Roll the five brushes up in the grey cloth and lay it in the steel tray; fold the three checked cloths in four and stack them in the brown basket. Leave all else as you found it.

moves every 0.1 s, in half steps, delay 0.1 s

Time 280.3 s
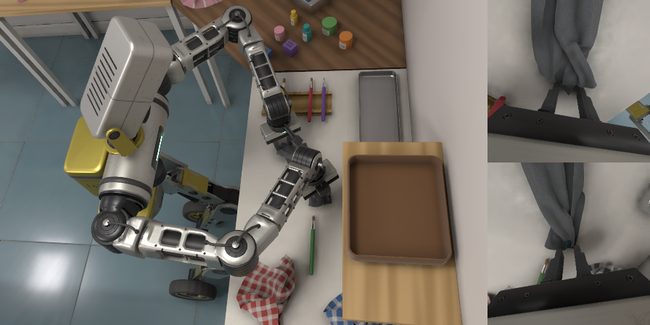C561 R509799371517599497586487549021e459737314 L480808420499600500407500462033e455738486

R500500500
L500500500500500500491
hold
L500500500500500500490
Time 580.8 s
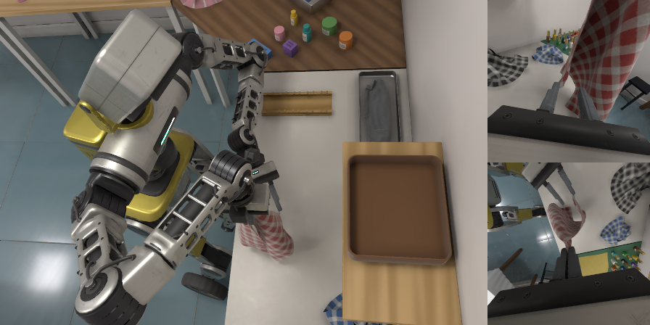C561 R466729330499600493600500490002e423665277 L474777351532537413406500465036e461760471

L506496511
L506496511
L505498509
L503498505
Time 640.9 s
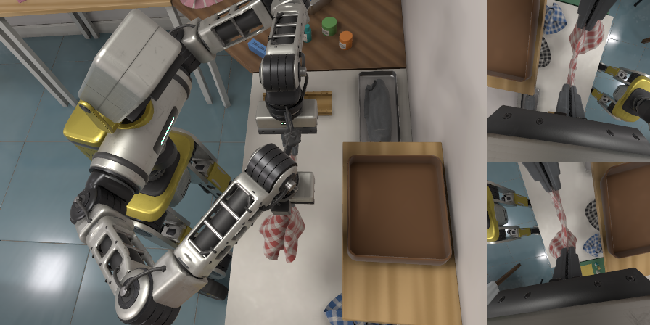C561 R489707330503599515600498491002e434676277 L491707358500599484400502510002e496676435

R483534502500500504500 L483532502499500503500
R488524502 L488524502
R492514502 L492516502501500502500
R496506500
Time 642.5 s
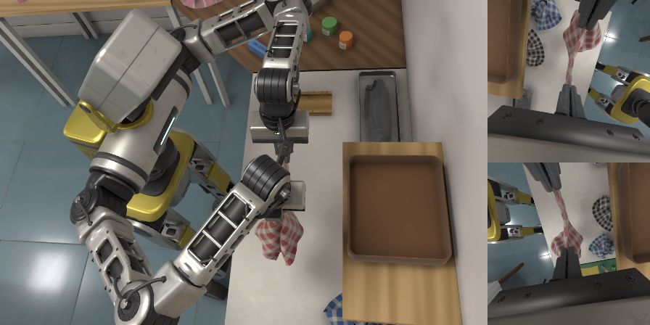C561 R485714330501599515600501491002e433679275 L488714358498599485400500510002e497678436

hold
hold
hold
hold
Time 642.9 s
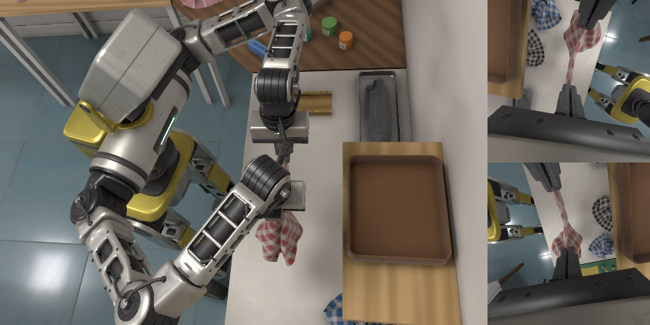C561 R485714330501599515600501491002e433679275 L488714358498599485400500510002e497678436

hold
hold
hold
hold
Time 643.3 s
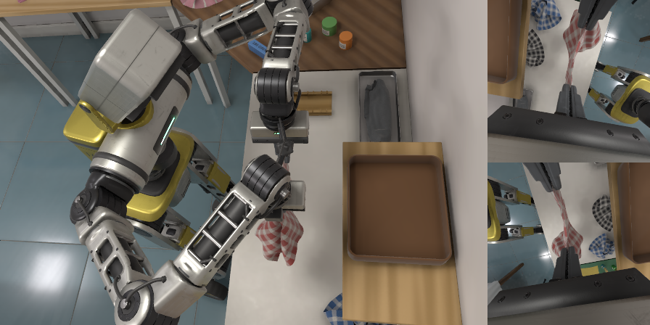C561 R485714330501599515600501491002e433679275 L488714358498599485400500510002e497678436

hold
R506494499 L504494500
R512488498501500497500 L512488498499500498500
R522478500499500494500 L521480498499500494500
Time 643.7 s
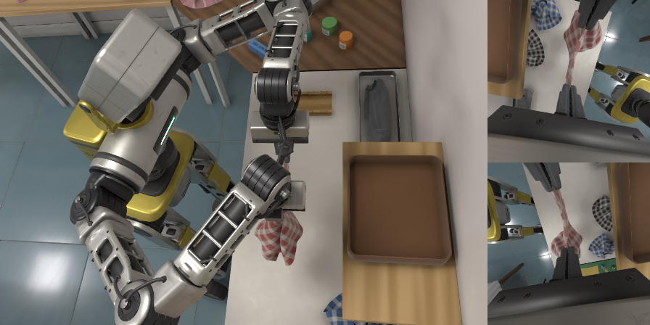C561 R485713330501599515600501491002e433679275 L488713358498599485400500509002e497678436

R530470498500500491500 L529470496498500492500
R538462496499500489500e508478519 L538462496500500491500
R545458495499500489500 L545458495499500489500
R546458496499500489500 L545458495498500488500
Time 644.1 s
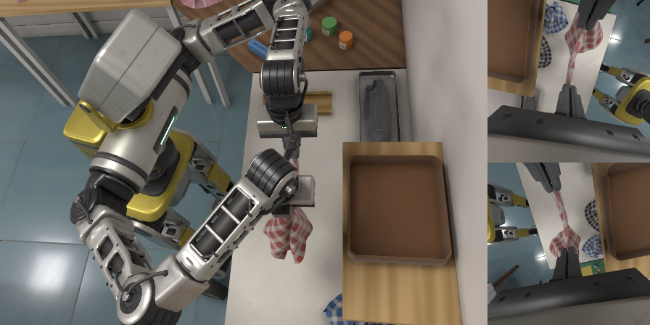C561 R493706329508599515599493491002e436675280 L496706357505599484401506510002e495675434

R546462496498500488500 L546464496499500489500
R547472495498502488500 L547472495499500489500
R547480495499502489500 L547480495499500489500e493486495
R547490495499500489500 L547490495499500489500
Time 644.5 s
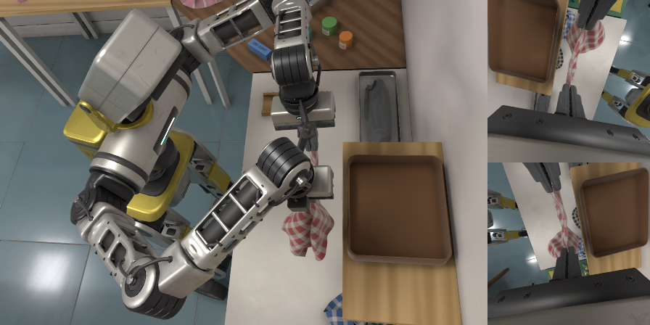C561 R502699329515598514599486490002e438673284 L504699356511598483401513510002e494672432

R547496495499500489500 L546496496499500489500
R547500495499500489500 L547500495499500489500
R547502495499500489500 L546502494499500489500
R545506495499500489500e512500514 L545506495499500489500
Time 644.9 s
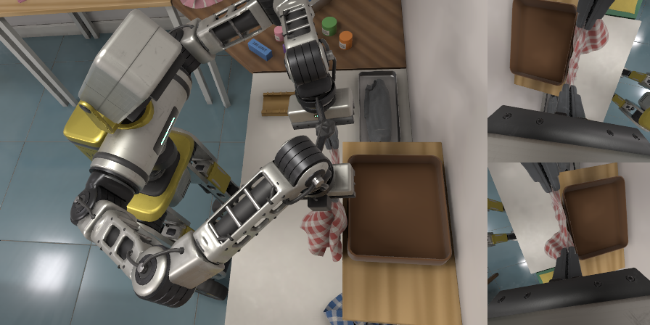C561 R514697328523596514597478491002e443673289 L516698355520596482403522510002e494672431

R545510495499500489500e512502514 L545510495499500489500
R543512495499500489500e514506513 L543514495500500491500
R543518495500500491500e513510511 L543516495500500491500
R543520495500500491500 L543518495497500490500
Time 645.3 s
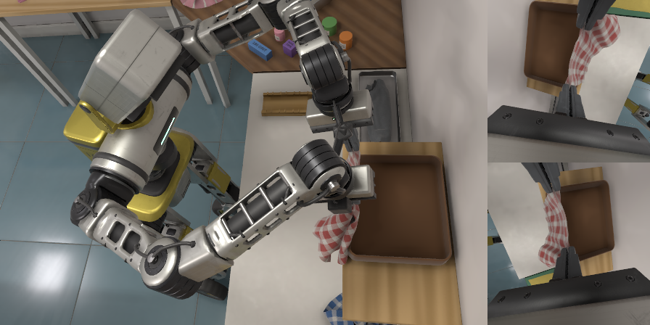C561 R523700327530594513595471491002e446674292 L526700354526595482405529510002e494674429

R543520495499500489500 L541520496497500490500
R539520497499500489500 L539522497499500489500
R537524497499500489500 L538526496500500491500
R537526497500500491500 L536528495500500491500
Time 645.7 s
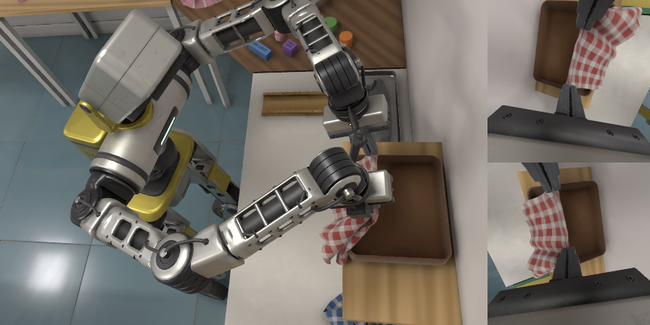C561 R531704326536593513593465491002e448676294 L534704353532593481407535510002e495676429

R537530497500500491500 L534528496500500491500
R535530497498500492500 L534530496498500492500
R533530494498502492500 L534528496498500492500e504510500
R528526494500500491500 L529526496498500492500
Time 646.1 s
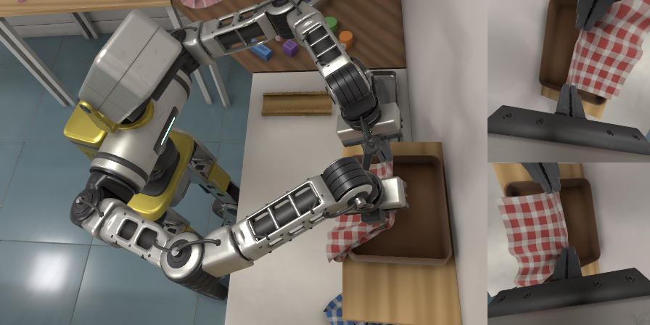C561 R539710325541590512591460491002e451681295 L541710352538590480409540509002e497680429

R525522496499500494500 L523522497499500494500
R517516498500500496500 L516518496500500496500
R511510499 L512512496
R505504497 L504506500499500498500
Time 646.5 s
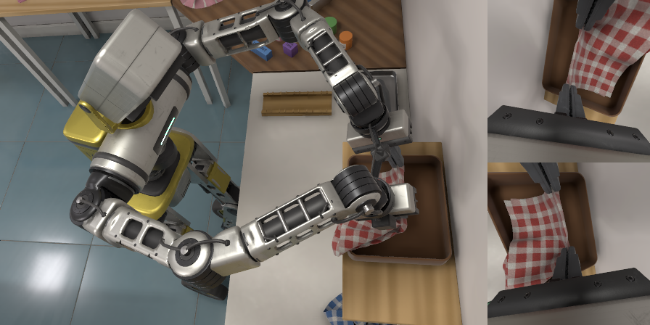C561 R544715324545588512589455491002e453684297 L547715352542589480411544509002e498682428

R502500499499500498500 L500500500
R498500501
hold
hold
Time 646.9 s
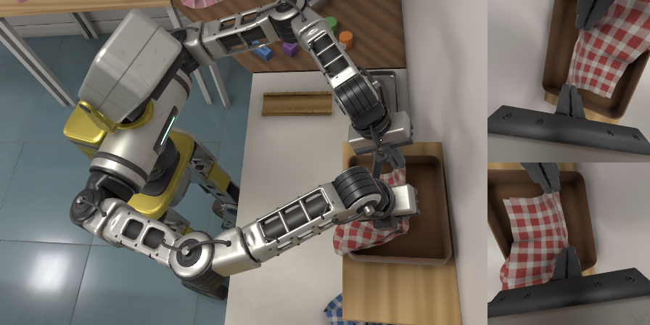C561 R545716324546588511589454492002e453684296 L547716351542588479411545509002e498682428

hold
R504502500 L504502500501500497500
R509504500501500497500 L511504499
R518510500 L518510500501498497500
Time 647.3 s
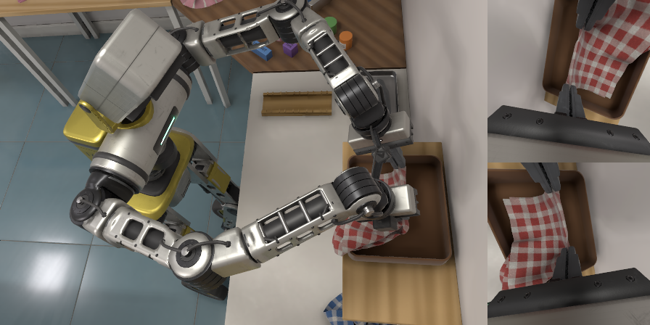C561 R545716324546588511589454492002e453685297 L548716351543588480412546509002e498682428

R523514497500500496500 L522512500500498496500
R526516498500500496500 L527514499499500494500
R526516498500502496500 L527514499499500494500
R526514498499502494500 L527516499500500496500
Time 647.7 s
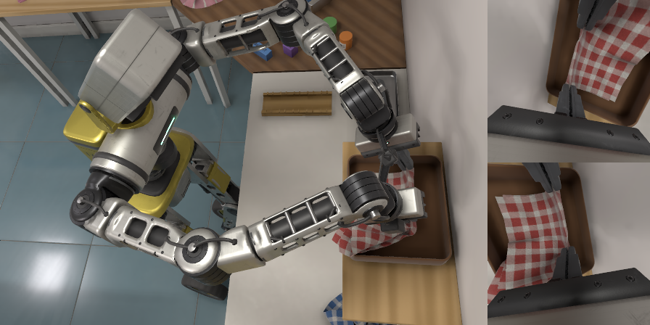C561 R550719324548587512588452491002e455686299 L552718351546587480413548509002e498684427

R524514499 L524514499500500496500
R521514498500500496500 L521512498500500496500
R520512499500500496500 L519512497500500496500
R518510495500500496500 L518512495500500496500
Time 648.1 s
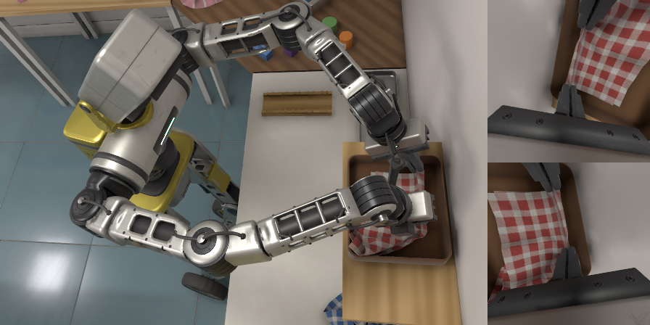C561 R555722323551585511586450491002e457689303 L557721351548585480414551508002e498686425

R516512496498500496500 L516512496
R512514496499500498500 L512514496
R505514497 L505514497
R500514496501500502500 L500514496501500502500
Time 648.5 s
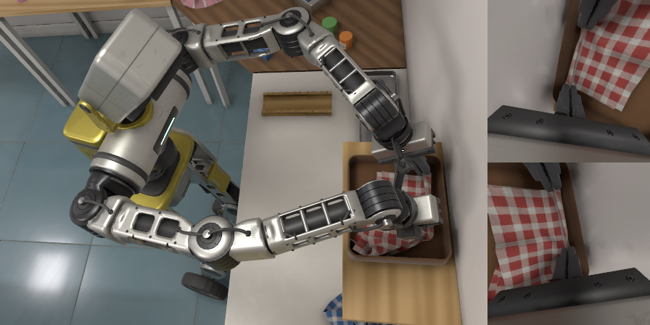C561 R558725322553584511585448491002e459691306 L561724350550584480415552508002e499688424

R495514496500500504500 L495514496500500504500
R495510498 L494512497
R497506499 L497506499
R499504498
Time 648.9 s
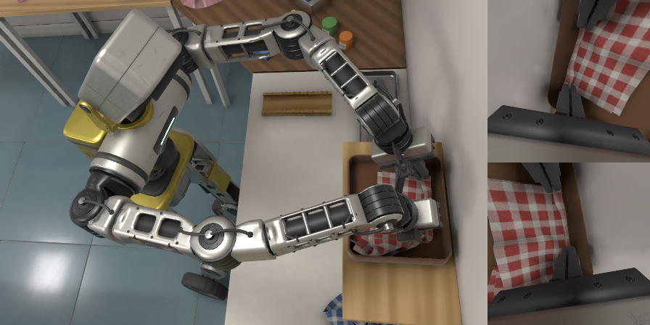C561 R557727322551585511586450491002e459692306 L560727349548585480414551509002e499690423

R499502498501500502500 L500502500
hold
L500500500
R500500500500500500510 L500498500500500500510
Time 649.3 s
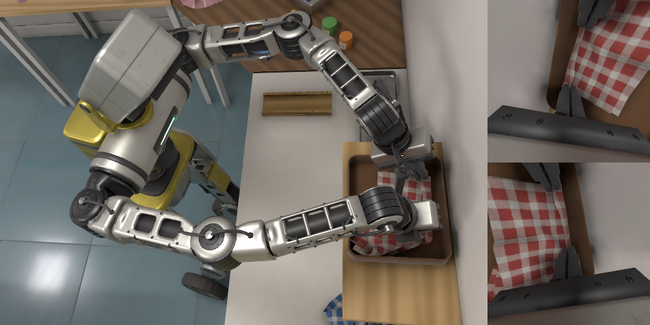C561 R557728321550586511586450491002e459692306 L560728349548585480414551509002e499690423

R503498501500500500505 L500498500501500502505
R503496501499500498508 L502496499501500502504
R501490502 L502490499498500501500
R497482499498500501511 L498482501498500501504
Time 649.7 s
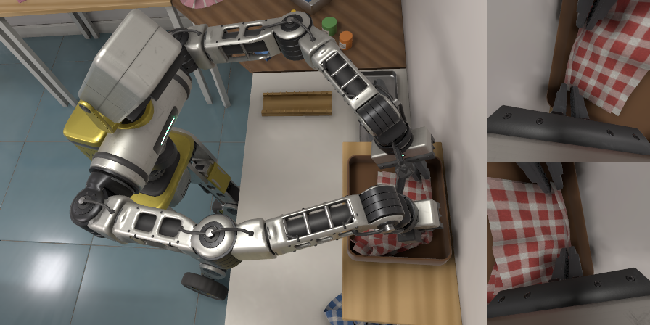C561 R558727322551585511586450491016e459692307 L560727349547586480414550509016e499689422

R489470501499500503500 L490470503500498504500
R480460501500500504503 L481462503501498506500e492472497
R469456494503498505500e483470477 L475464500502500508500
R459460487503498505500 L473474501504500512500
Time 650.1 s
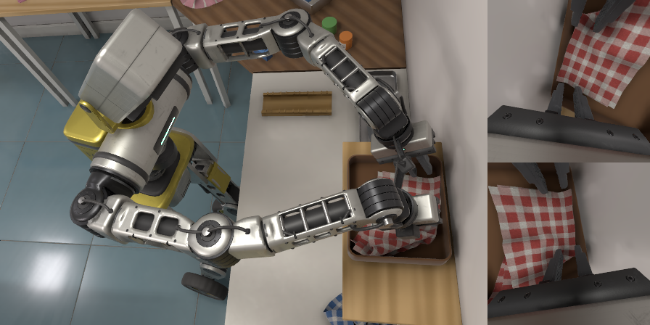C561 R555720322549587511587452492023e457687305 L558720350545587480412547508020e497685422

R454468481505498504500 L474490502505500513500
R449474477506498506503 L474502502506498515503
R448476475506498506500 L476508501505498518500
R448476475506498503500 L475508500505498518500
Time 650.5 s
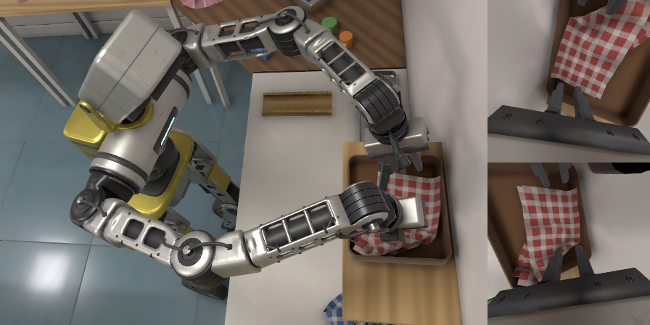C561 R546714318546588514589455491026e452684296 L553718350537591484408539509023e497684420

R448476473506496503500 L474508502507498517500
R446478474505496504504 L474506502507500517500
R445482477506498506500 L479508502506500515500
R444486480506498508500e460490462 L481510503505498513500
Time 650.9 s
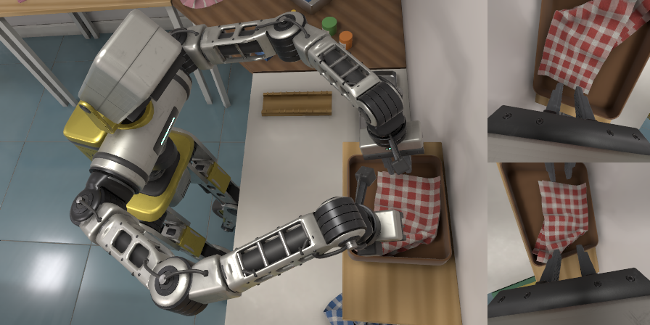C561 R534709312543588518590457492030e444683284 L547720350525596488404526509023e496684416

R440494484506498508500e459498461 L485510501504498512500
R438502490505498509500e460504462 L489510501503500510500
R436506491506498511500 L492512502503500510500
R436508491506498511500 L494514501503500510500
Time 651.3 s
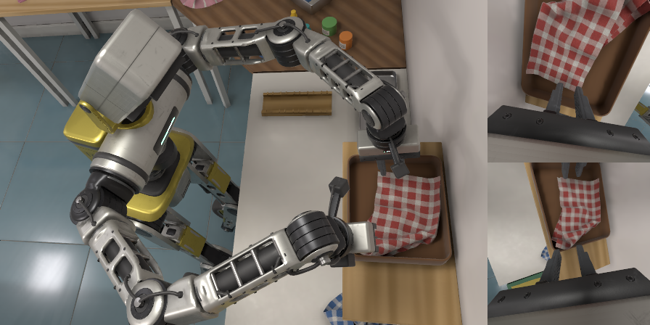C561 R521707309538590522592463491030e435683276 L544722351516598491402517509023e496685414

R439508492506498511500 L494514501505500509500
R443506491506498511500 L494512501504500507500
R458504493505498509500 L494508501503500505500
R473502496 L496504502
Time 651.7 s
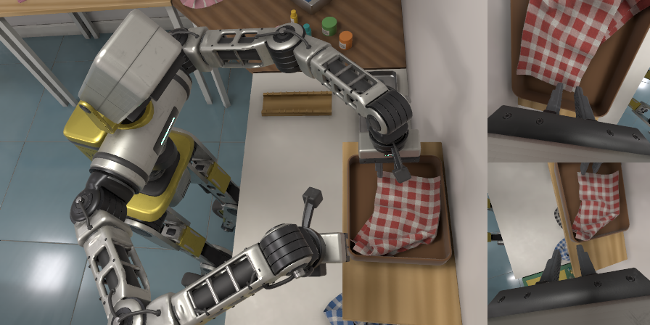C561 R508708307531591527595470491030e427685269 L542725351509599493401510509023e495686411

R486502499
hold
hold
hold
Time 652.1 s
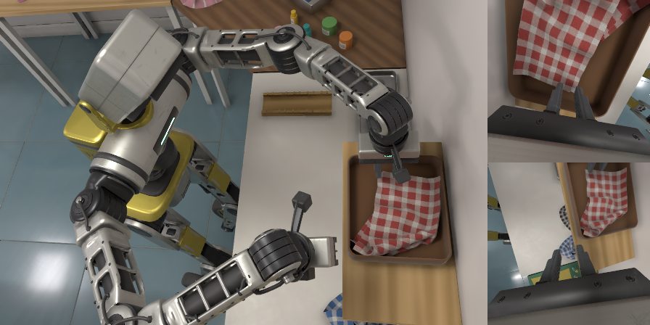C561 R504709306530591528596472491030e425685267 L542725351508599494401509510023e495687411

L500504500501500502500
L498508501
L498514501502504504500
L499516503502504504500
L499518503503504505500
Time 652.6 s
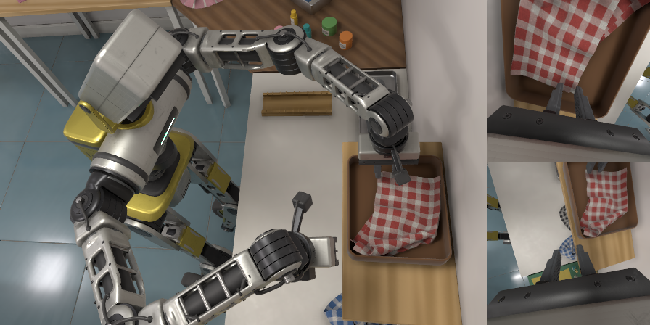C561 R504709306529591528596472491030e425685267 L542727351507600495401507511023e495687410

L499518503502504504500
L498514501500504504500
L498510501
L498506501501502502500
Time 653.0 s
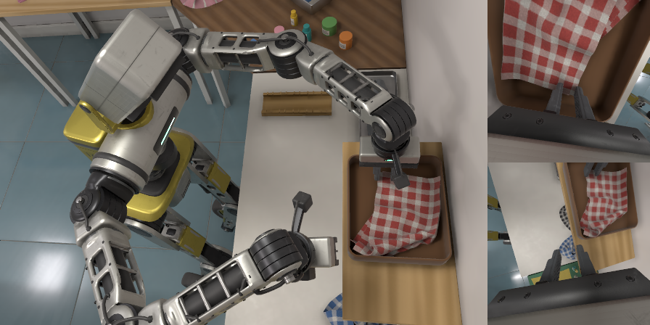C561 R504709306529591528596472491030e425685267 L541731352503600496401504514023e495689409

hold
hold
hold
L500502500
L500504500
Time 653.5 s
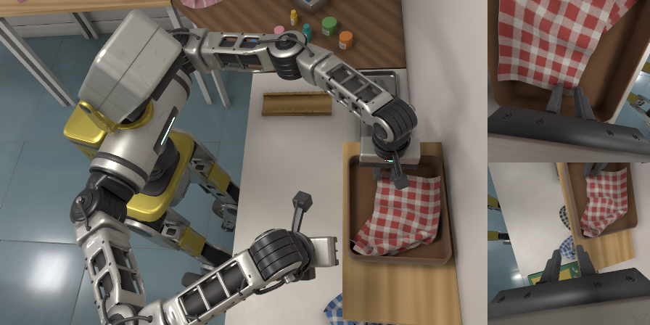C561 R504709306530591528596472491030e425685267 L541731352502600496401503515023e495690409

L502506499
L502506499
L500506500
hold
